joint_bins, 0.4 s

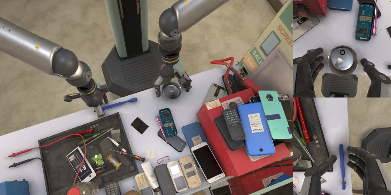R joints 90 54 -118 112 -58 -14 -34, 471 -274 20, 12 5 -99, -99 3 -11, 30, tips 0 -23 145, 23 21 146, 0 24 147, -23 21 146. L joints 94 8 -122 106 -61 -25 -84, 495 16 30, 36 -1 -93, -1 -100 0, 97, tips 0 59 145, 23 -57 147, 0 -56 146, -23 -57 147. Torso joints 711. Camera 784 -180 772, -36 11 -93, 32 95 -1

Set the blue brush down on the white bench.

130 129 129 130 126 129 129 48 128 128 128 128 128 128 128 126 128 128 128 128 130 128 130 130 126 129 130 197 128 128 128 128 128 128 128 128 128 128 128 128 128
